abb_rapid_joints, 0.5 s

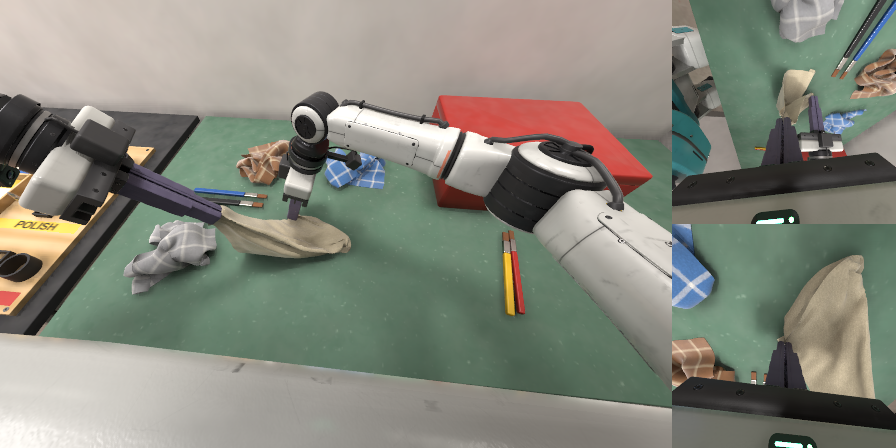R joints 79 -4 -86 65 84 -74 -21, 482 145 821, 1 28 -96, -100 3 0, 2. L joints 99 90 -85 132 116 -68 -30, 348 224 981, 19 -55 -81, 94 33 0, 2. Torso joints 309. Base. Head 6 54. Camera 142 8 1268, 58 6 -81, 10 -99 0
T_ROB_R: MoveAbsJ [78.9,-3.7,-86.1,65.3,83.7,-74.0,-20.7], vmax, fine, tool0;
T_ROB_R: g_MoveTo 1.7;
T_ROB_L: MoveAbsJ [98.6,90.3,-85.3,132.2,116.1,-68.4,-29.8], vmax, fine, tool0;
T_ROB_L: g_MoveTo 1.6;
Set_torso [308.9];
Set_base [0.0,0.0,0.0];
Set_head [5.8,54.4];

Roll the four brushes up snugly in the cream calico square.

T_ROB_R: MoveAbsJ [80.4,10.2,-80.3,81.3,85.9,-74.5,-17.2], vmax, fine, tool0;
T_ROB_R: g_MoveTo 0.0;
T_ROB_L: MoveAbsJ [98.5,86.4,-84.2,127.6,119.0,-66.1,-31.0], vmax, fine, tool0;
T_ROB_L: g_MoveTo 0.0;
Set_base [0.0,-0.1,0.0];
